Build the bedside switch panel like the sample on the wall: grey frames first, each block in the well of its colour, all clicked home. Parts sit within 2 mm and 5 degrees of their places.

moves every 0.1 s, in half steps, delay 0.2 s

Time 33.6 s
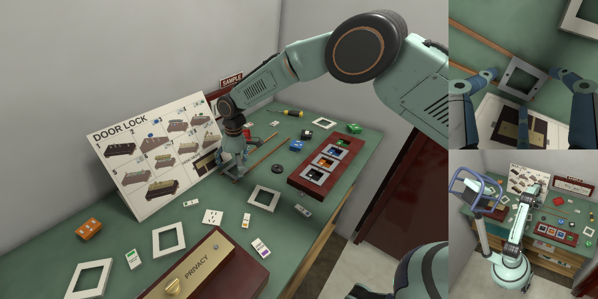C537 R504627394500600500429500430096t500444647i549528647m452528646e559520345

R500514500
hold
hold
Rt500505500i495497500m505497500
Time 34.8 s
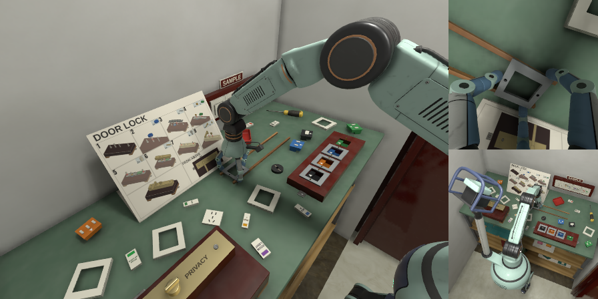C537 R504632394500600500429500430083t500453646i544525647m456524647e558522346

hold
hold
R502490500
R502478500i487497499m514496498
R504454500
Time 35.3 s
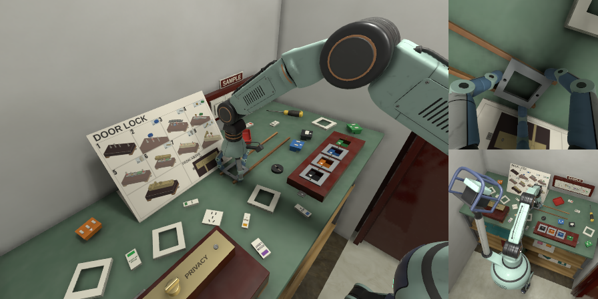C537 R504632394500600500429500430081t500453646i544523646m457523647e558522346

R512438503
R539442509
R568462517
R594480527
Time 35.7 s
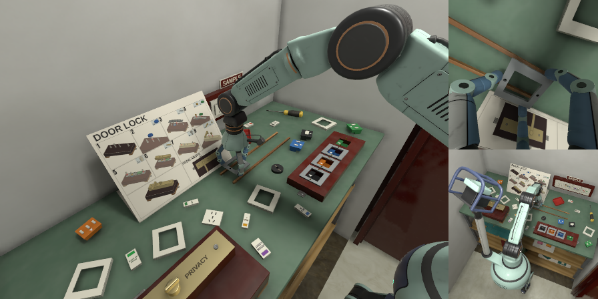C537 R505623395500600500429500430081t500454646i544523646m457523647e561517345

R611494531m514497499
R621500531
R621500531
R619500531i486497499m514496498
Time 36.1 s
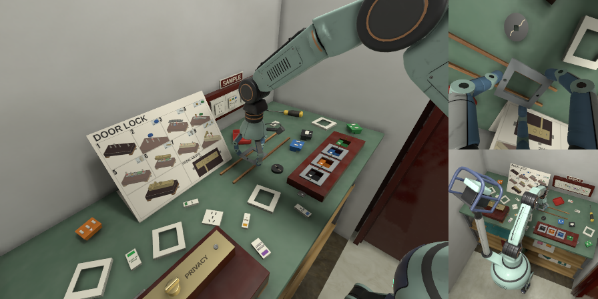C537 R524618400500600500429500430081t500454646i544524646m457523647e572507345

R619500531
R621500531
R621498531
R619500531
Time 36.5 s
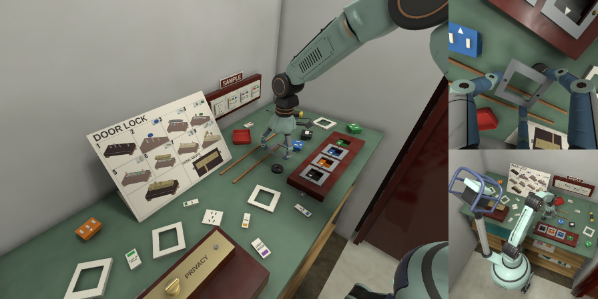C537 R550618406499600500429500430081t500454646i544524647m457524647e584501348

R621500531
R619500531
R619500531500500498500
R619500531
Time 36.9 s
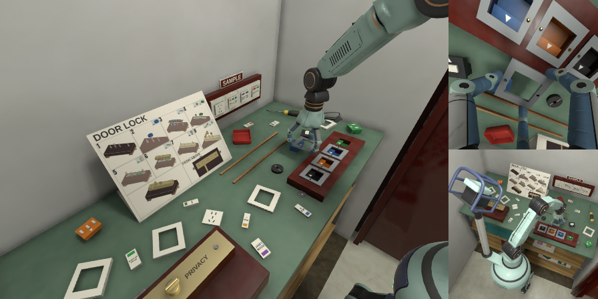C537 R576618413499600500429499430081t500454646i544524647m457524647e596498351

R617500529
R610502528t500503500
R596508525500500498500m514497498
R568524517i485497499
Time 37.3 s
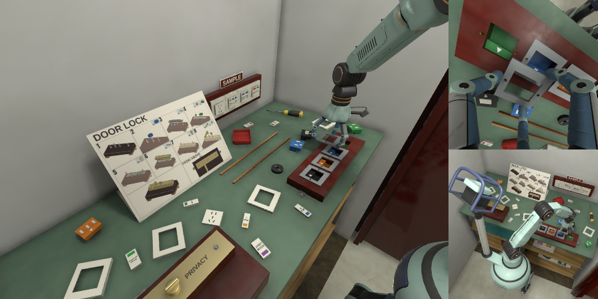C537 R602618420499600499429499430081t500454646i544524647m457524647e607498355

R537534511
R514526505
Ri486497498
R500500498
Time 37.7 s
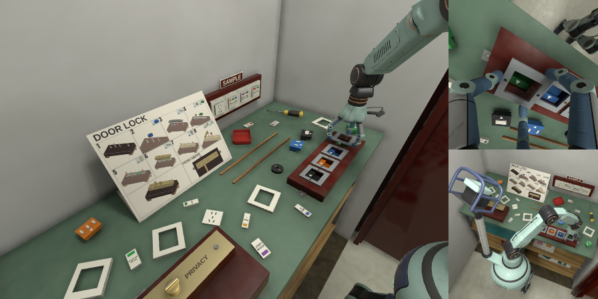C537 R618622424500600499429499430081t500454646i544524647m457524647e614502359

hold
Ri486498499
hold
hold
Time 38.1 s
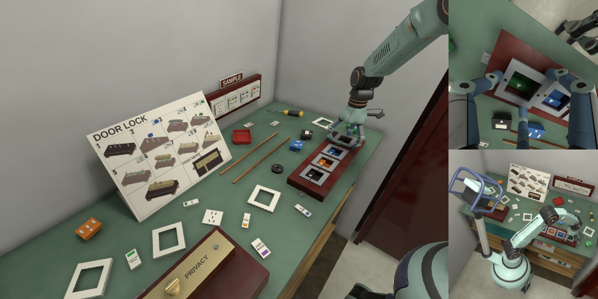C537 R618623424500600499429500430081t500454646i544525647m457524647e614503360

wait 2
R500502502m514497498
R500504504t500502500
R498506504i485497498
R498506502
R500506500
R500506500i486497499
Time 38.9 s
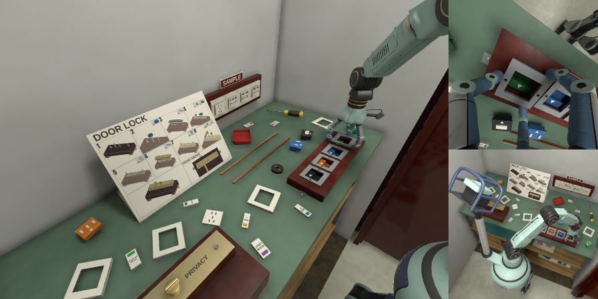C537 R618624424500600499429500430081t500454647i544525647m457524647e614504360

R500504500
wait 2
R500504500t500501500i493499500m507499500
Rt500499500i499500500m500500501
Rt500498500i502501500m498501500
Rt500496500i503502500m496502500
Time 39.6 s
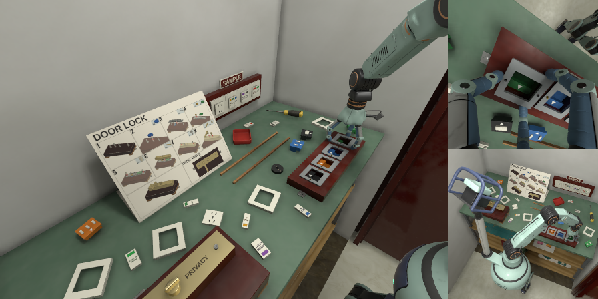C537 R618625424500600499429500430082t500454647i544525647m457525646e614504361

R500504500t500496500i503502500
Rm497502500
hold
Ri502502500m497502500
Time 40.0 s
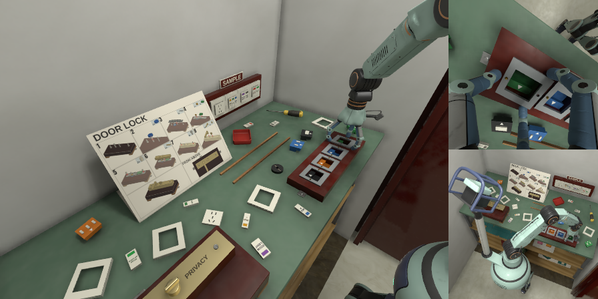C537 R618625425500600499429499430088t500450647i546526646m455526646e614504361

Ri503502500
Rm497502500
R500502500
R500494500
R500484500m498502501
R496468500t500498500i498499500m501500500
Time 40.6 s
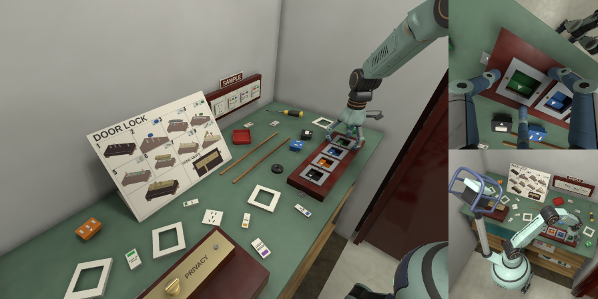C537 R618625424500600499429499430091t500449647i548527646m453527646e614504361

R488460499500498500500t500506500i494497500m506497500
R464472503500494500500t500510500i489494500m510494500
R436490507500490500500t500506500i489494500m511494500
R408498509500488500500t500505500i495498500m504497500
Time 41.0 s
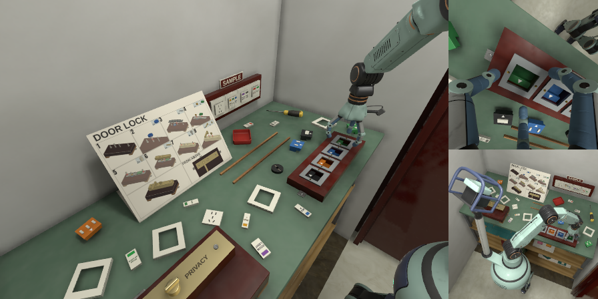C537 R617619424500600499429500429090t500449647i547527646m453527646e614501358

R390500509500488500500i496498500m504498500
R382500509500486500500t500503500i497498500m503498500
R384500509500486502500t500508498i489494498m511494498
R396504508500488502500t500504499i496498499m504498499
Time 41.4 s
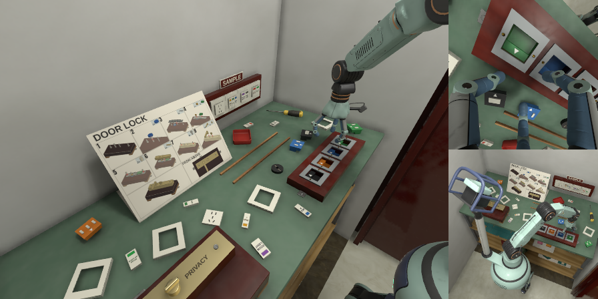C537 R599618426501600500435500424071t500458647i538522647m461522646e605502358

R414510507500488502500t500498500i501501500m499501500
R444522504m496502501
R472532502500496502500
R490524503
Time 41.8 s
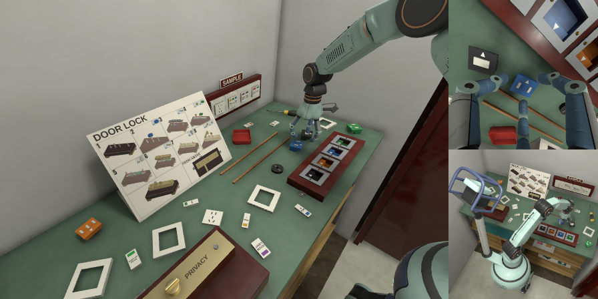C537 R576618428500600500443500418060t500462646i532519646m467519646e595507359

hold
hold
hold
hold
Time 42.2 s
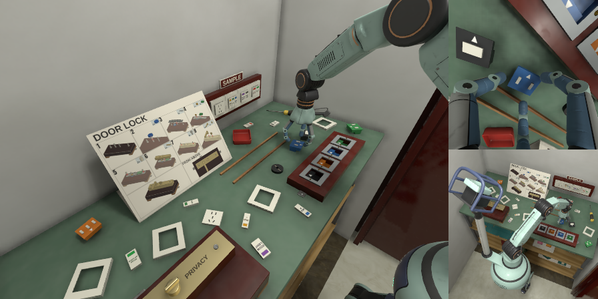C537 R572623428500600500445499416066t500459646i535521646m465520646e593510361

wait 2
R500504498
R500510498
R500520500
R500526502t500505500i496497500m505497500
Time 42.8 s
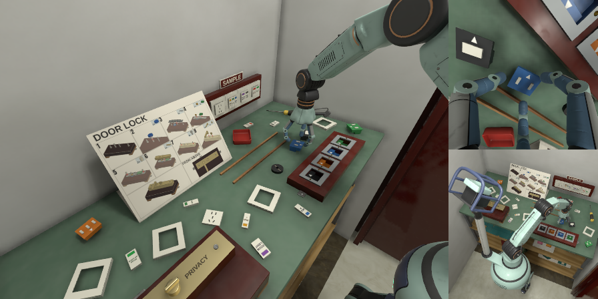C537 R572623428500600500445499417066t500459646i535521646m465520646e593510361

R500522500t500511500i490494500m510494500
R500514500t500511500m510494500
Ri497498500m503498500
R500504500t500500499i496499498m505499498
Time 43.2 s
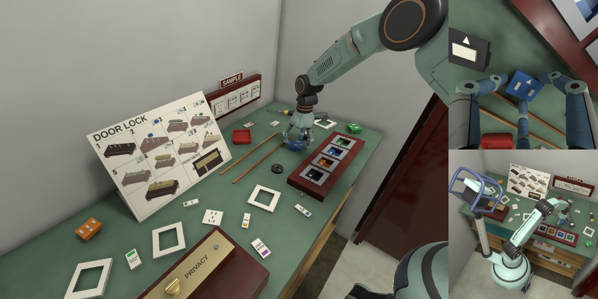C537 R572628428500600500445499417056t500464646i532518646m468518646e593512363

Rt500503498i490495497m510495496
Rt500507497i486493495m515493495
Rm514494496
hold
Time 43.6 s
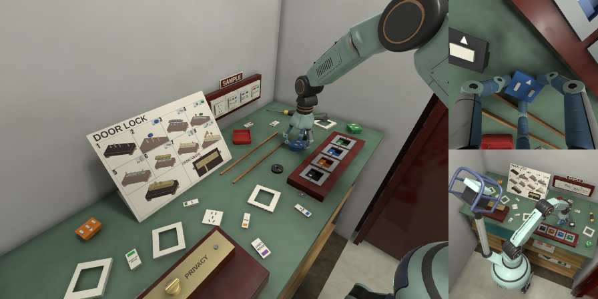C537 R572628428499600500445499417051t500468646i531516646m470516646e593513363

Ri487495496
hold
R500500500
R500492500
R500478500502502500500
R502450500502508500500
R504430498500520500500
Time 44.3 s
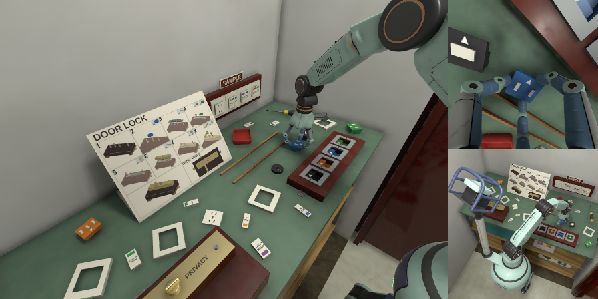C537 R572627428500600500445499417050t500469645i530516646m470516646e593513363

R513442491500548500500i486496496
R521460486500578500500
R529482482498596500500
R533494479498602500500
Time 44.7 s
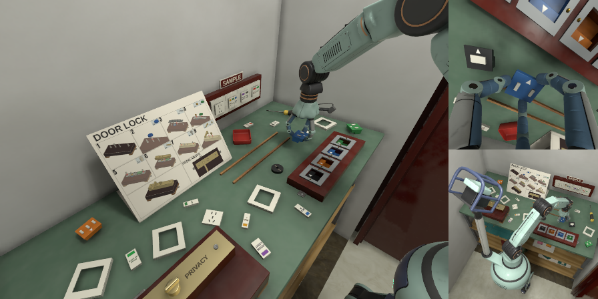C537 R574615427500600501424500435050t500469645i530516646m470516646e595506358

R534500477500604500500
R534500477500608500500
R534500477500606500500
R534500477500604500500m515496495
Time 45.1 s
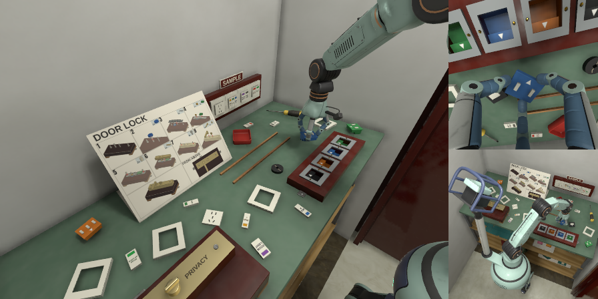C537 R581614422500600501400500506050t500469645i530516646m470516646e598501354

R536500477500606500500
R536500477500606500500
R534500477498604500500
R534498477498606500500
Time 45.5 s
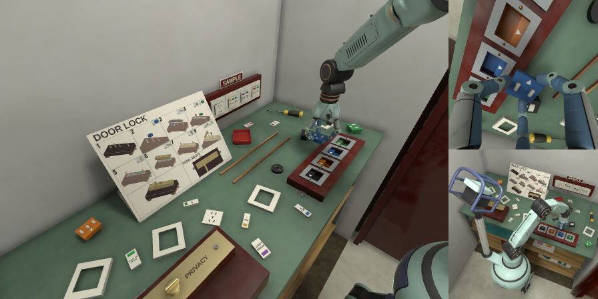C537 R589614417501600501435500576050t500469645i530516646m470516646e601497351

R534500477500606500500
R534500477500606500500
R532500477500606500500
R529506482500598500500
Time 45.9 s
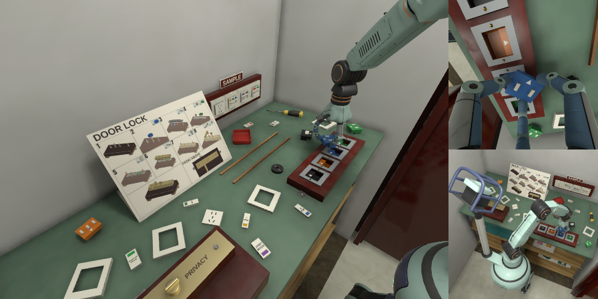C537 R597614412501600500508500600050t500469645i530516646m470516646e604494349

R521520486498576500500
R511530493498550500500
R506522498500524498500
hold
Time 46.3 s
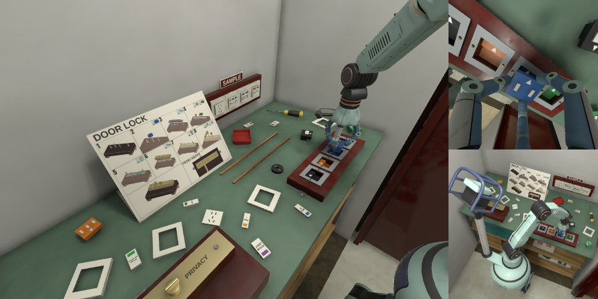C537 R602617409500600499567501575050t500469645i530516646m470516646e607492348

hold
hold
hold
hold
hold
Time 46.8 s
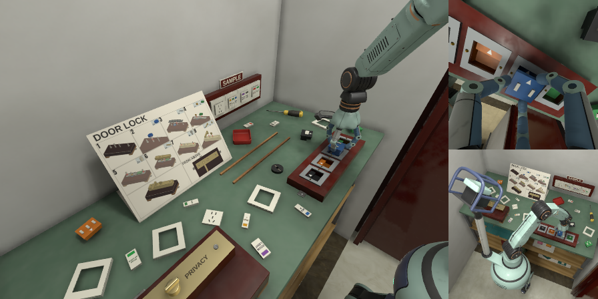C537 R603619408501600499571500570050t500469645i530516646m470516646e607494349

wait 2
R500500502
R502502502
R502506502500502498500i485496496
R500510500
R500512500m516496496
R500512500t500505499
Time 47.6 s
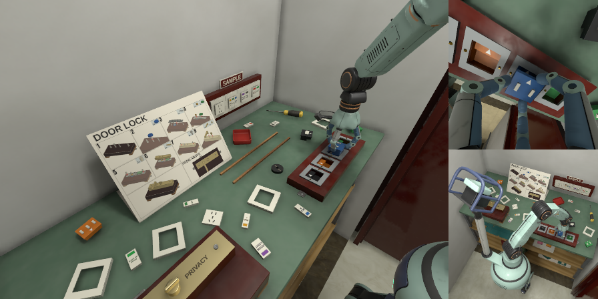C537 R603619409501600499571500570050t500469645i530516646m470516646e607494350

R500512500
R500512500
hold
Rt500505498
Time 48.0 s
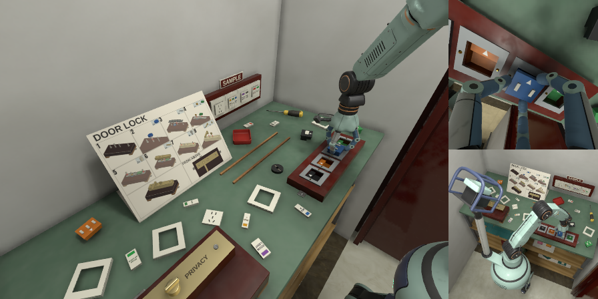C537 R603622409502600499572500570050t500469645i530517646m470516646e606495351

Ri485496496m516496495
hold
R500500500t500504499i488497497m512497497
R500502500t500501500i496499499m504499499
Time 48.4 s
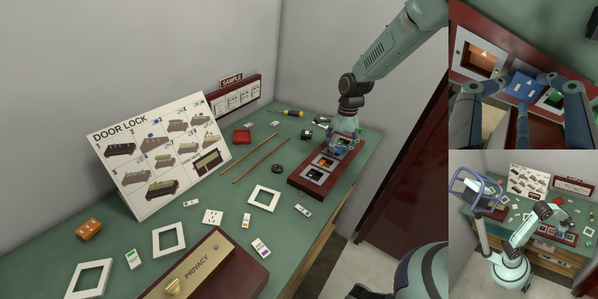C537 R603623409502600499572500570050t500470645i530517646m470517646e606496352

Rt500499500i501500500m499500500
R500500500t500497500i502501500m497501500
R500496500t500497500i502501500m498501500
R500490500
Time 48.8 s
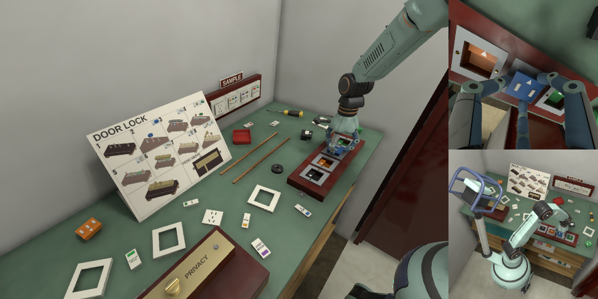C537 R603623409502600499572500570052t500469645i531517646m469517646e606496352

R498484500t500497500i500501500
R492484503502500504500t500497501m500501500
R482488505502500506500t500497501
R467496511503500510500
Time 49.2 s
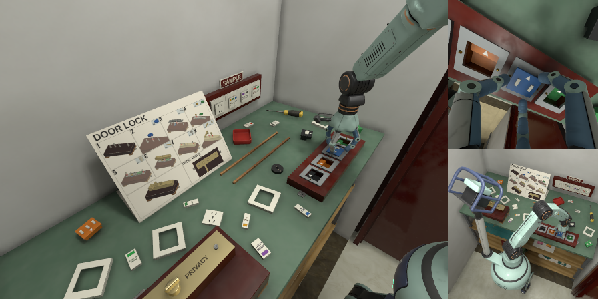C537 R603621409502600499572500570057t500465646i533518646m467518646e606495351

R455504516503500512500
R467520511503500510500
R486532505
R498528502
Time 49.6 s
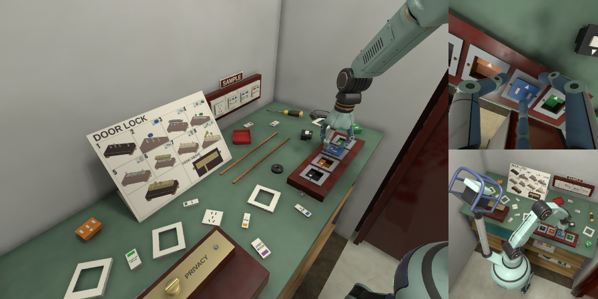C537 R596620411495600501571503570059t500463646i532519646m467519646e605495350

R500526500
R498524500m499502503
R496522500m498503504
Rm498503505
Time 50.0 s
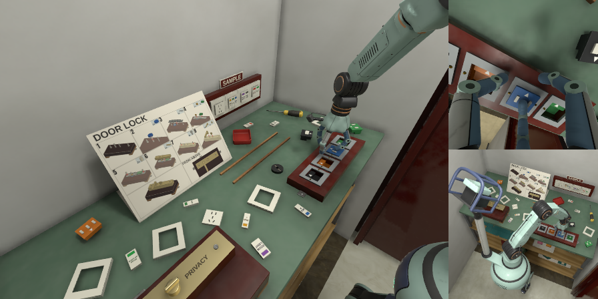C537 R595623412495600502571502570058t500463646i532519646m469517643e605497352

Rm497504506
R496520500
R496510500m496505507
R496498500t500496500i503502500m492507506
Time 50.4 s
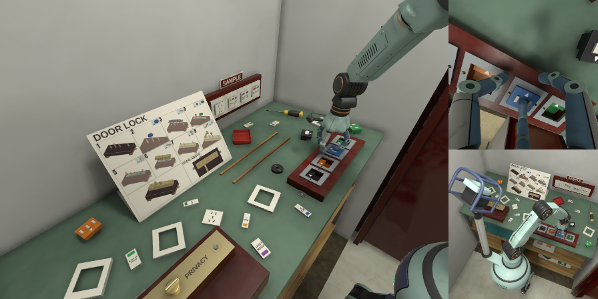C537 R595623412496600502571502570058t500463646i532519646m469517643e604497353

R498484502500498506500m491507505
R504472506500496504500m491507503
R526474522500486502500t500499500m497502500
R549488540500474500500m502498497
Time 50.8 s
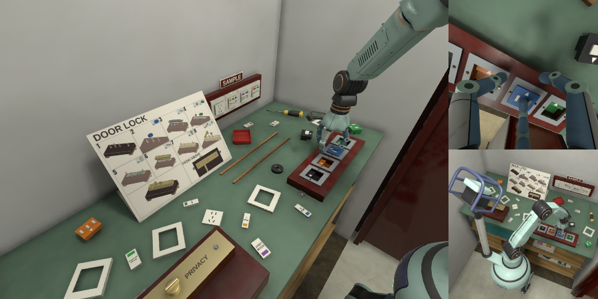C537 R594621412495600501571503570065t500460646i534520646m464521649e605496351

R577500562500466498500m504497497
R594502577500462496500
R603500584502460496500m501499499
R603500582502460496500
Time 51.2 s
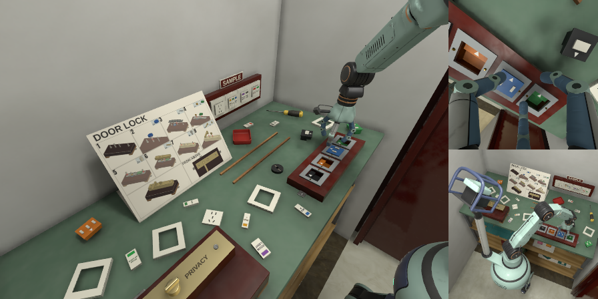C537 R604617420494600500558503581067t500459646i535520646m463522648e610498355

R605500584502460496500
R605502584502460494500
R596504579502462494500
R588506571502464496500
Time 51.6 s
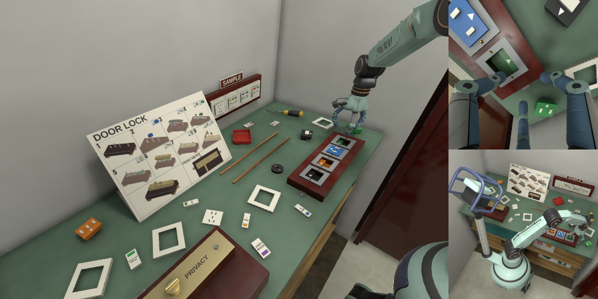C537 R627617439497600499531502595066t500459646i535520646m465521647e620510366

R562522549504472498500
R534536529504480498500
R513526513502490498500
hold
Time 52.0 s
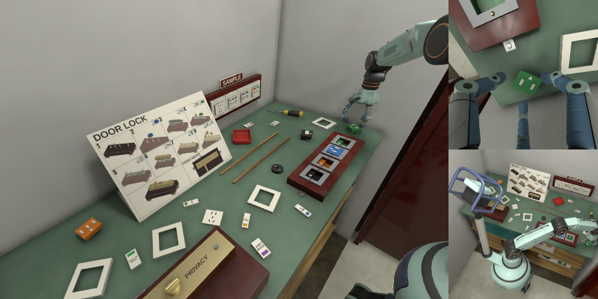C537 R645620453499600499505501600066t500459646i535520646m464521647e630526374

hold
hold
hold
hold
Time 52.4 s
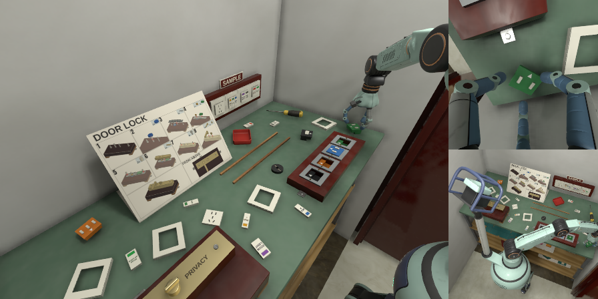C537 R647623455500600500501500600066t500459646i535520646m464521647e631529376

hold
R498504502
R496510504500502500500
R496520502
R498526502t500506500i496497500m505497500
R500524500t500512500i490494500m510494500
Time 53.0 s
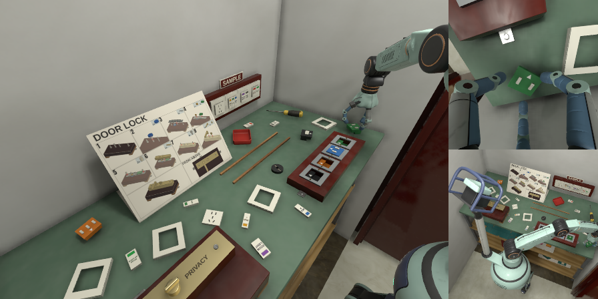C537 R647624455500600500501500600066t500459646i535520646m464521647e631530376

R500516500t500512500m510494500
Rt500507500i497498500m504498500
Rt500501499i496499499m505498498
Rt500504498i490495497m511494496
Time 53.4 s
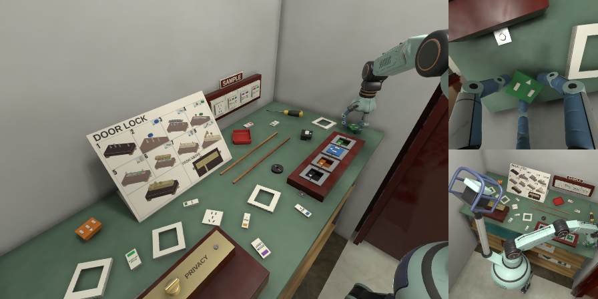C537 R646628456500600500502500600052t500468647i531517647m469517647e631532377

Rt500508496i486493495m515492494
Rm514493495
hold
Rt500507498
hold
R500500500
R500490500
R500476500
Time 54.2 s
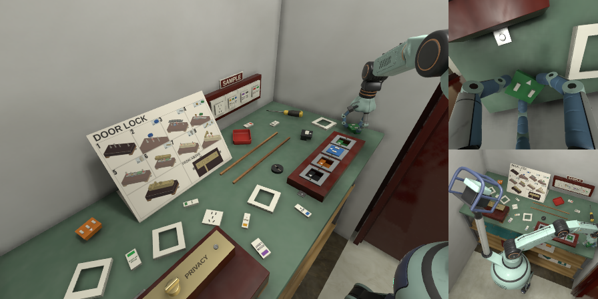C537 R646629456500600500502500600050t500469646i530516646m470516646e631533377

R496450496500504500500
R489432487500512500500i486495496m514495496
R467438464500530500500
R445462440500546500500
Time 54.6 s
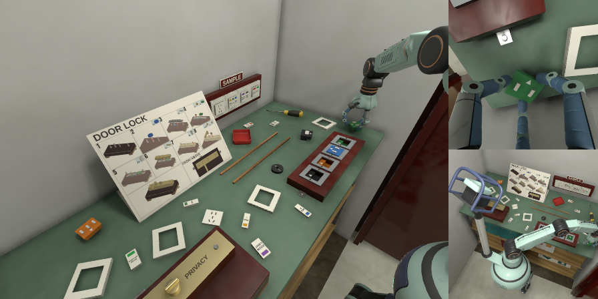C537 R646623455500600500503500600050t500469646i530516646m470516646e630529376

R426482420500554500500
R417494408500556500500
R419500408498558502500
R425504416498556502500
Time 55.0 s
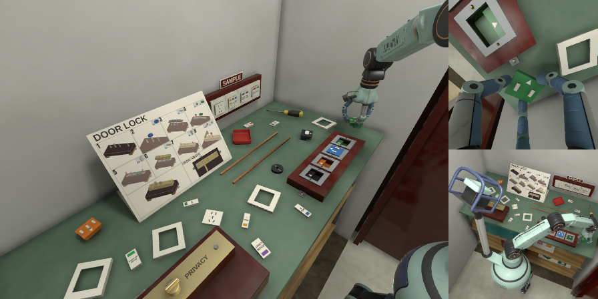C537 R635614443500600501533499594050t500469646i530516646m470516646e623512367

R447518440498544502500
R471530466498528500500
R489524487498514500500
hold
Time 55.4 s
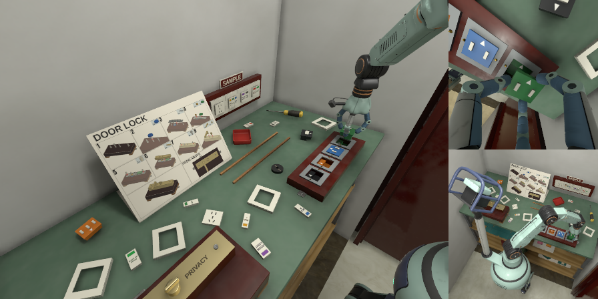C537 R620615426500600501567499575050t500469646i530516646m470516646e615500357

R500500500
Ri486496496m515496496
hold
hold
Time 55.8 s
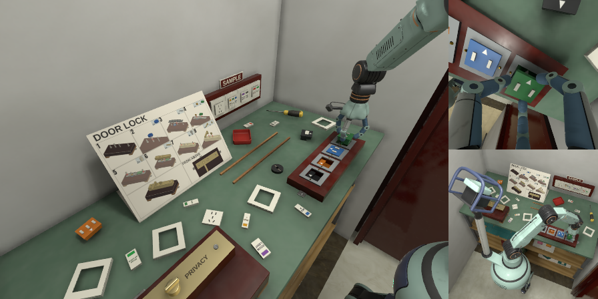C537 R618618424500600500571500570050t500469646i530516646m470516646e614500357

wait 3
R500502500
R500506502500502500500
R500510502i485496495
R500514500
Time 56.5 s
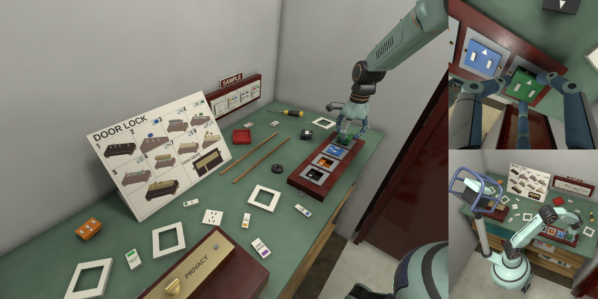C537 R618619424500600500571500570050t500470646i530516646m470517646e614500358

R500516500
R500516500
R500510500
hold
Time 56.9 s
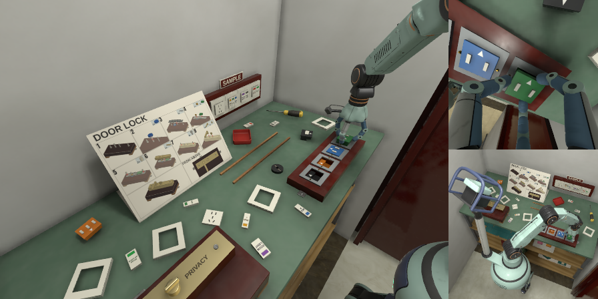C537 R618622424500600500572500570050t500470646i530517646m470517646e614502359

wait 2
R500500500t500503499i492498498m508497498
R500502500t500499500i499500500m501500500
R500500500t500498500i502501500m498501500
R500496500t500497500i503501500m497502500
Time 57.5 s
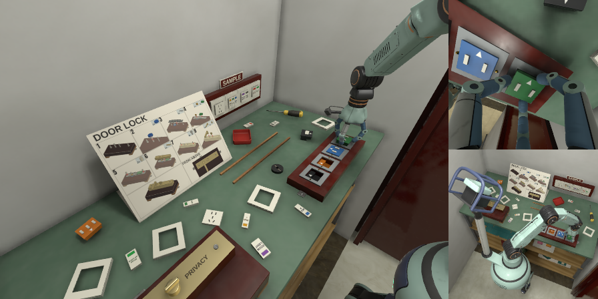C537 R618623424500600500572500570051t500469646i530517646m470517647e614503360

R500490500i502501500
R498484500
R492484503500500502500t500497500i499500500m500500499
R483488507500500504500t500497501m501500500
